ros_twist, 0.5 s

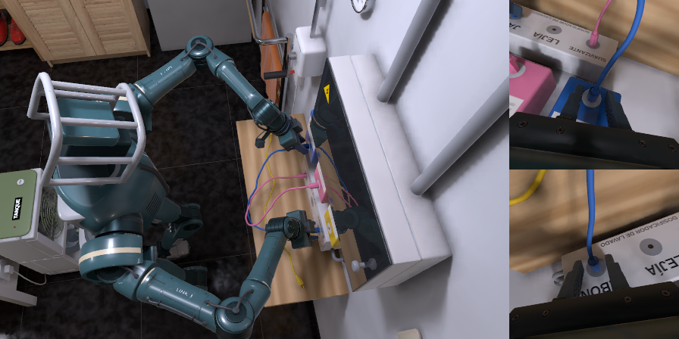R 591 -134 93, 59 14 -79, 0 99 17, 36. L 593 110 226, 58 -13 -80, 0 99 -16, 36. Base. Camera 337 -489 1289, 8 45 -89, 99 -15 1

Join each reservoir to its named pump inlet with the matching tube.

right_twist: {linear: {x: -0.073, y: -0.032, z: 0.034}, angular: {x: -0.01, y: 0.03, z: 0.00}}
right_gripper: {position: 0.036}
left_twist: {linear: {x: -0.082, y: 0.046, z: 0.035}, angular: {x: -0.01, y: 0.03, z: 0.00}}
left_gripper: {position: 0.036}
cmd_vel: {linear: {x: 0.000, y: 0.000}, angular: {z: 0.000}}
